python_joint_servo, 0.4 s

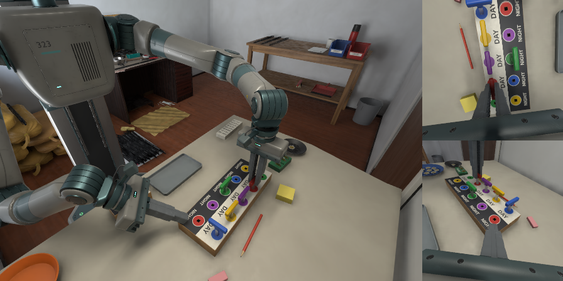R joints 29 14 -29 104 -138 72 -14, 674 6 832, 47 62 -63, 80 -60 0, 0. L joints 76 29 -75 68 -104 93 -45, 741 243 859, 0 0 -100, -99 -14 0, 11. Torso joints 680. Camera 964 -175 1343, -57 57 -59, 70 71 1
right.servo_j([0.513, 0.237, -0.510, 1.822, -2.414, 1.258, -0.239])
right.gripper.move(0.000)
left.servo_j([1.334, 0.507, -1.317, 1.187, -1.815, 1.620, -0.786])
left.gripper.move(0.011)
torso.move(0.680)

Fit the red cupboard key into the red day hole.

right.servo_j([0.513, 0.236, -0.516, 1.811, -2.417, 1.264, -0.240])
left.servo_j([1.332, 0.503, -1.319, 1.179, -1.816, 1.616, -0.789])
left.gripper.move(0.034)
